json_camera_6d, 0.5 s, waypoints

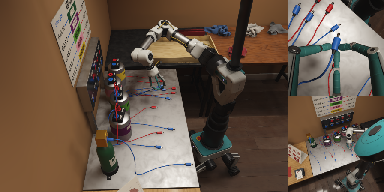R 113 -56 1526, 36 64 68, 14 68 -72, 11, tips 0 -17 199, 11 6 198, -5 5 197. Base. Camera 1181, -2 -71 -70
{"arm": {"position": [0.113, -0.056, 1.526], "rotation": [0.923, -0.354, -0.149, 0.144, 0.679, -0.720], "gripper": 0.011, "thumb": [0.000, -0.017, 0.199], "index": [0.011, 0.006, 0.198], "middle": [-0.005, 0.005, 0.197]}, "base": [0.000, 0.000, 0.000]}

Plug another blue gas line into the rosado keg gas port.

{"arm": {"position": [0.004, -0.156, 1.499], "rotation": [0.585, -0.414, 0.697, 0.808, 0.362, -0.464], "gripper": 0.000, "thumb": [0.000, -0.001, 0.194], "index": [0.004, -0.007, 0.194], "middle": [-0.003, -0.006, 0.195]}, "base": [0.000, 0.000, 0.000]}
